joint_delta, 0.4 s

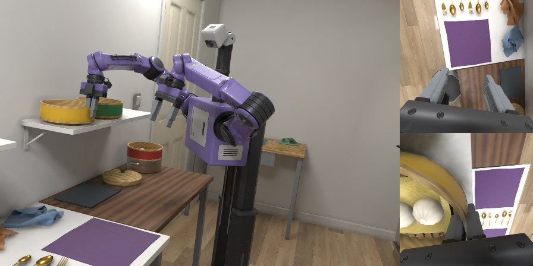R joints 134 8 51 65 -8 -93 9, 582 -33 1215, 9 14 -99, -85 53 0, 9. L joints 148 67 74 130 -23 -124 -41, 367 234 1249, 30 5 -95, 55 -82 13, 64. Torso joints 813. Base. Camera 711 1486 1457, -36 -91 -18, -93 35 11

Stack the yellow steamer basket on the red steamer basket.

R502498501494503493500491 B500500500
